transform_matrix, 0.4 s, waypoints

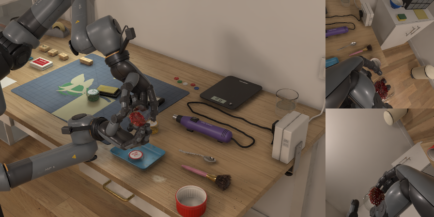R 581 241 1068, 58 25 78, 81 -4 -59, 42, tips 14 16 124, 26 75 125, 6 73 125, -14 43 56. L 580 250 1090, 55 -64 -54, -22 -74 64, 48, tips 17 -3 123, 27 -90 125, 6 -44 75, -13 -40 67. Camera 1287 -421 1710, -58 62 -53, 75 66 -3
right matrix: 0.115 0.809 0.577 0.581 -0.969 -0.037 0.246 0.241 0.220 -0.587 0.779 1.068; gripper: 0.042; thumb: 0.014 0.016 0.124; index: 0.026 0.075 0.125; middle: 0.006 0.073 0.125; ring: -0.014 0.043 0.056
left matrix: 0.807 -0.217 0.549 0.580 0.235 -0.736 -0.636 0.250 0.542 0.642 -0.542 1.090; gripper: 0.048; thumb: 0.017 -0.003 0.123; index: 0.027 -0.090 0.125; middle: 0.006 -0.044 0.075; ring: -0.013 -0.040 0.067

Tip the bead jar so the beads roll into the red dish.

right gripper: 0.027; thumb: 0.022 0.064 0.106; index: 0.024 0.049 0.118; middle: 0.006 0.048 0.115; ring: -0.013 0.043 0.056
left matrix: 0.807 -0.217 0.550 0.580 0.235 -0.736 -0.635 0.250 0.542 0.642 -0.542 1.090; gripper: 0.036; thumb: 0.017 -0.011 0.123; index: 0.027 -0.080 0.125; ring: -0.013 -0.041 0.067
